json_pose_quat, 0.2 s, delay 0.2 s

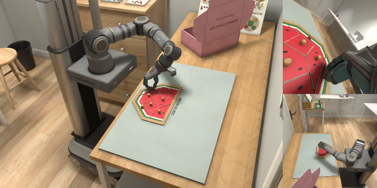R 382 -18 33, -2 1 -100, -81 -59 1, 6, tips 13 28 104, 17 47 105, 4 46 105. Base. Camera 916 -922 884, -42 64 -65, 86 51 -5
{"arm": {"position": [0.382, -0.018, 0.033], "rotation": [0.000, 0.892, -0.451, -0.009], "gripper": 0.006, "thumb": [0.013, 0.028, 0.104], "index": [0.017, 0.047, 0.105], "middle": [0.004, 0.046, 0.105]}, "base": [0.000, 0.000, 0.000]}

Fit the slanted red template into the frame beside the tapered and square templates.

{"arm": {"position": [0.382, -0.018, 0.029], "rotation": [0.000, 0.892, -0.452, -0.009], "gripper": 0.010, "thumb": [0.013, 0.026, 0.105], "index": [0.018, 0.050, 0.105], "middle": [0.003, 0.049, 0.105]}}
